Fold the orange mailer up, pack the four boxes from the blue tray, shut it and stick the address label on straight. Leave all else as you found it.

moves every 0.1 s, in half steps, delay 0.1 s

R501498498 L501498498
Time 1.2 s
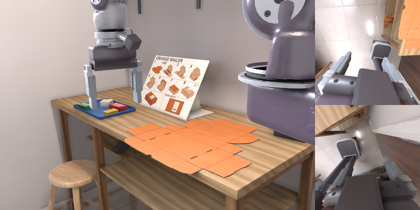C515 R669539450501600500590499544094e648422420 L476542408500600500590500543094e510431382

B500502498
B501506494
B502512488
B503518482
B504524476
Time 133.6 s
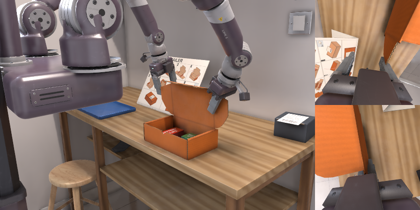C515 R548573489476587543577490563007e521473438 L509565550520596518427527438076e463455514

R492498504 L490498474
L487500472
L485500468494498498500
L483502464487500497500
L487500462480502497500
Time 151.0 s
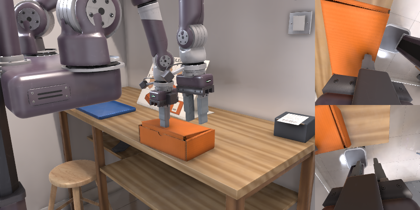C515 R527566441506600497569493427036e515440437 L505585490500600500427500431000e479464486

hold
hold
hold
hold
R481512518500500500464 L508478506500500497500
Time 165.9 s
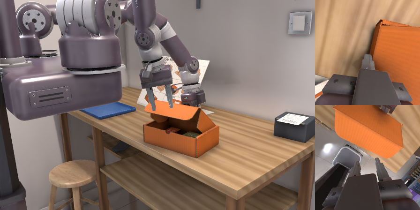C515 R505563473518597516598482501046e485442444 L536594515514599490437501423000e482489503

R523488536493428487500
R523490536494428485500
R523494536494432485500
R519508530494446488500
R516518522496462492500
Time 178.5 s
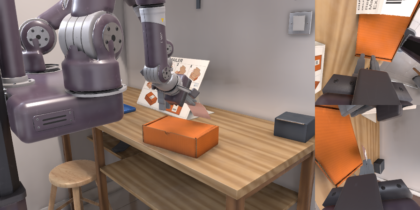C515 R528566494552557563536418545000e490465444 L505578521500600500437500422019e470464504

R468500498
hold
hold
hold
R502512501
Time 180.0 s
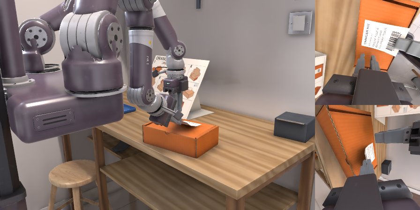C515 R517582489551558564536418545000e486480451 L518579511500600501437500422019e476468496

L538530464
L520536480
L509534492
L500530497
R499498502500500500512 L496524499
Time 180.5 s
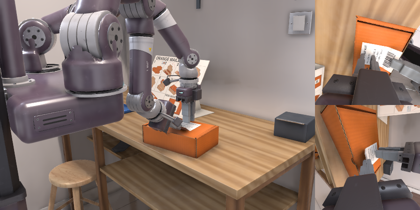C515 R517585488551558564536418545000e486483452 L527587503500600501437500422019e482479492

R499496502 L497514500
R495494496
R490490487
R489488479
R509478469
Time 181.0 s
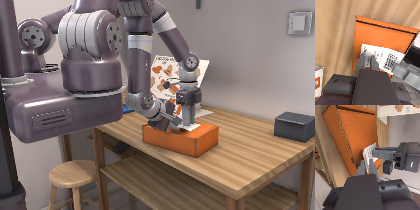C515 R516584487551558564536418545012e486482452 L527588503501600501437501422019e482480492

R537468463500504500500 L498508499
R564468451500516500500 L498494499
R581472442500530500500 L497480498
R585472434501536498500 L492466491
R582470427501536498500 L482464481
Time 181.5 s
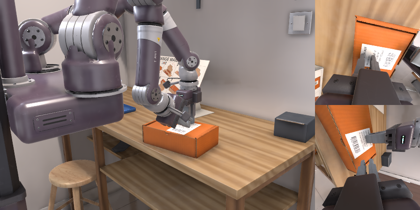C515 R529577475559558556542419540012e496474442 L527586503500600501437501422019e481477491

R579468422500536500500 L472476468
R578466424498538499540 L465492460
R570466430498536499540 L464504459
R561470438498530499540 L467512464
R548476449498526499540 L479520478
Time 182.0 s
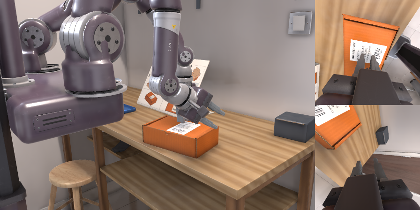C515 R549569456573558536552418526061e503466432 L520583494501600501437501422019e479470486

R536482460500520500533 L489526491
R520488478501512498500 L496528499
L497526500
L497516500
hold
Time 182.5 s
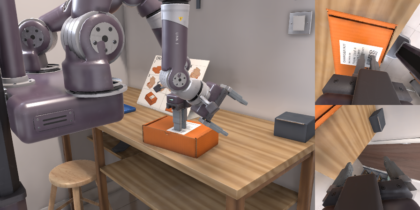C515 R556566449577557528554418519094e505464429 L518589492500600501437501422019e481473486

hold
hold
hold
hold
R500498503
R502498504
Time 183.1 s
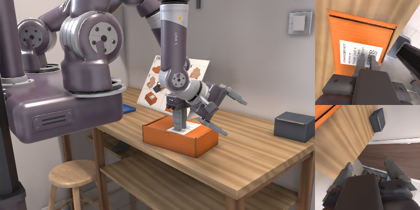C515 R556566449577557528554418519094e505465429 L518589492501600501437502422019e481474486

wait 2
R499498502
hold
L496496499
L497468500
L485440509500500500540
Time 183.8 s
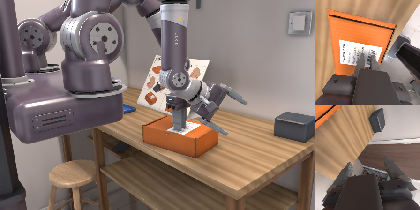C515 R556566449577557528554418519094e505465430 L518588492500600501437501422019e481473486

L463426522500500500540
L439432536500500500540
L421448550499500502535
L412460558
L409462561
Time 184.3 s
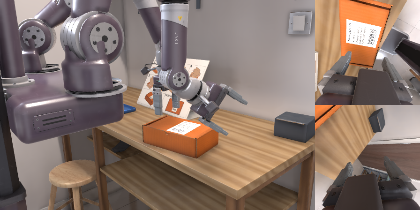C515 R556566449577557528554418519094e505464429 L505573500501600500437501422094e471458489

L409462558
L410464557
L415466553
L425470548
L436476539
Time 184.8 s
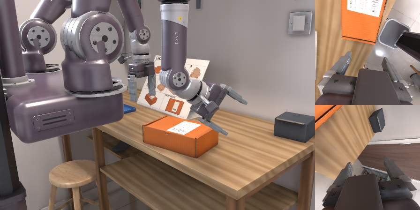C515 R556566450577557528554418519094e505464429 L483564515501600500437501422094e456446499

L448480531
L464486520
L483492509
hold
hold
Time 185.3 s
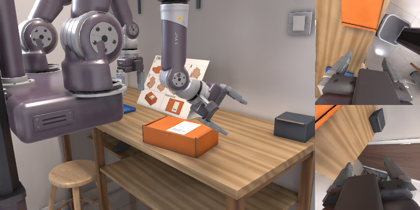C515 R556566450577557528554418519094e505464430 L474560521500600500437500422094e447442502

hold
hold
hold
hold
hold
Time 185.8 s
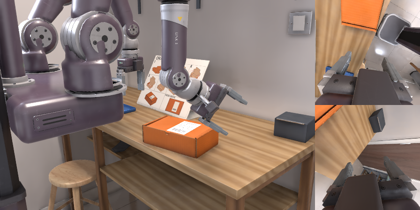C515 R556566450577557528554418519094e505464430 L474560521500600500437500422094e448442502

hold
hold
hold
hold
hold
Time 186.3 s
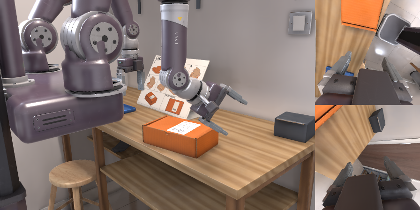C515 R556566450577557528554418519094e505464430 L474560521500600500437500422094e448442502

done
